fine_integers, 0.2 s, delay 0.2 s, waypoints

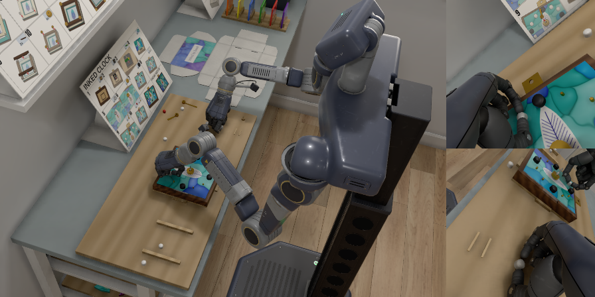R 422 -270 20, 0 0 -100, 9 100 0, 10, tips 17 29 107, 18 64 108, 7 44 74, -10 41 66, -21 39 60. L 507 30 54, 0 0 -100, -100 0 0, 2, tips 18 -33 107, 20 -57 108, 7 -45 63, -10 -43 56, -22 -42 51. Base. Camera 95 982 1330, 16 -65 -74, -95 -30 6
42234,-26992,1985,-1380,-31370,30,974,1719,2928,10680,1751,6437,10791,658,4367,7419,-966,4071,6609,-2137,3885,5974,50689,3021,5426,-22154,22212,0,241,1839,-3347,10668,1992,-5681,10764,655,-4495,6256,-1040,-4273,5592,-2186,-4191,5100,0,0,0

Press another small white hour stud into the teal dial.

42258,-26978,2081,-1378,-31369,32,298,1722,3252,10681,1782,5670,10803,658,4350,7338,-969,4095,6550,-2156,3884,5942,50634,2983,4385,-22141,22289,100,0,2068,-4653,9972,2187,-4290,9921,657,-4468,6267,-1063,-4305,5578,-2137,-4169,5134,64,4,-4
